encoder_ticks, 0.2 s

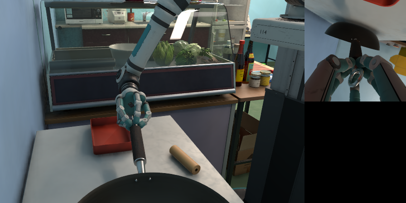R joints 29 81 69 76 81 155, 660 -61 123, 35 90 -26, -70 44 57, 15, tips 0 -13 147, 13 -4 147, 9 13 147, -11 13 147, -14 -5 147. Torso joints 862. Base. Camera 964 551 480, -47 -79 -38, -86 50 2
2382,2973,2839,2908,2966,3813,15,0,-13,147,13,-4,147,9,13,147,-11,13,147,-14,-5,147,862,0,0,2048

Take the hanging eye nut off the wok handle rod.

2382,2970,2844,2910,2963,3519,0,0,-8,143,4,-2,142,3,4,141,-3,5,141,-4,-1,142,862,0,0,2048
